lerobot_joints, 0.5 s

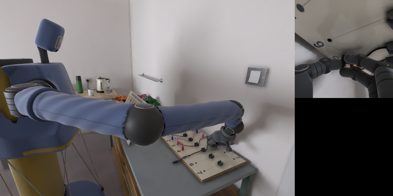R joints 90 35 -97 60 -57 29 -42, 1036 -219 39, 16 57 -80, -96 27 -1, 0, tips 0 -15 158, 15 10 159, -15 1 154. Torso joints 562. Base. Camera 519 -889 566, 13 95 -29, 99 -14 -1
{"j1.pos": 89.8, "j2.pos": 35.0, "j3.pos": -96.6, "j4.pos": 60.3, "j5.pos": -57.3, "j6.pos": 29.2, "j7.pos": -41.5, "grip.pos": 0, "thumb_x.pos": 0.0, "thumb_y.pos": -15.4, "thumb_z.pos": 158.5, "index_x.pos": 15.2, "index_y.pos": 9.8, "index_z.pos": 159.3, "middle_x.pos": -15.2, "middle_y.pos": 1.3, "middle_z.pos": 154.3, "t1.pos": 561.9, "forward.pos": 0.0, "left.pos": 0.0, "turn_left.pos": 0.0}

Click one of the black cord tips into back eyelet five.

{"j1.pos": 89.7, "j2.pos": 35.1, "j3.pos": -96.7, "j4.pos": 60.1, "j5.pos": -57.6, "j6.pos": 29.2, "j7.pos": -41.7, "grip.pos": 0, "thumb_x.pos": 0.0, "thumb_y.pos": -12.1, "thumb_z.pos": 157.1, "index_x.pos": 15.2, "index_y.pos": 9.3, "index_z.pos": 159.3, "middle_x.pos": -15.2, "middle_y.pos": 4.9, "middle_z.pos": 159.2, "t1.pos": 561.3, "forward.pos": 0.0, "left.pos": 0.0, "turn_left.pos": 0.0}
